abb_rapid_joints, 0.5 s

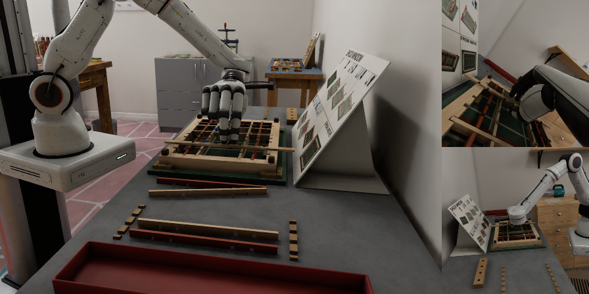R joints -37 28 104 -100 112 99, 583 82 47, 17 -55 -82, 24 -78 57, 20, tips 21 46 176, 34 87 178, 9 87 178, -14 57 94, -30 55 85. Torso joints 380. Camera 929 -645 314, -43 84 -34, 89 46 0
MoveAbsJ [-36.8,28.1,103.8,-100.0,111.9,99.3], vmax, fine, tool0;
g_MoveTo 20.0;
Set_thumb [21.1,45.6,176.4];
Set_index [33.7,87.0,177.7];
Set_middle [9.0,86.8,177.7];
Set_ring [-13.8,57.5,94.2];
Set_little [-30.4,55.2,85.0];
Set_torso [380.0];

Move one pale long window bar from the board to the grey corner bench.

MoveAbsJ [-36.3,28.6,104.5,-99.7,110.6,100.8], vmax, fine, tool0;
g_MoveTo 19.8;
Set_thumb [21.3,46.4,176.6];
Set_middle [9.0,86.7,177.6];
Set_ring [-13.8,57.5,94.3];
Set_little [-30.3,55.0,85.0];
